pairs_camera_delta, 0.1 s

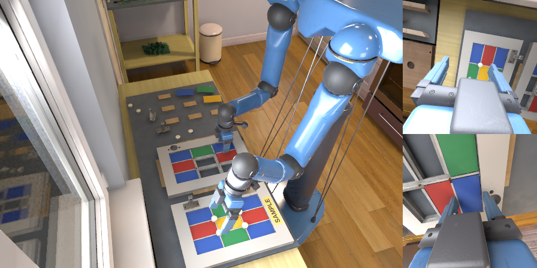R 106 50 1483, 0 64 77, -27 -74 62, 60. L 57 270 1007, -31 81 50, -28 -58 76, 94. Base. Camera 1152, -1 -69 -72

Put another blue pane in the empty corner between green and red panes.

R: position x=-3 y=-30 z=+5 rotation rx=+0.0 ry=+0.2 rz=+0.2 grip=+10 | L: position x=+0 y=+0 z=+0
